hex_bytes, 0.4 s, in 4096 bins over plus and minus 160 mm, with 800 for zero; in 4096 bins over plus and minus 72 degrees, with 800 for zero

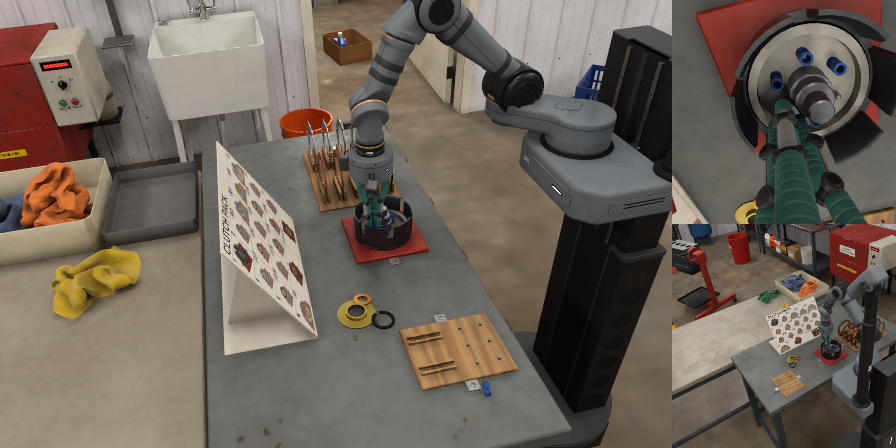R 40 807 1071, 1 100 0, 75 -1 66, 11. Base. Camera 1753, -4 60 80, 100 6 0

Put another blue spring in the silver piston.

8047FC88A800800800F0D800800800
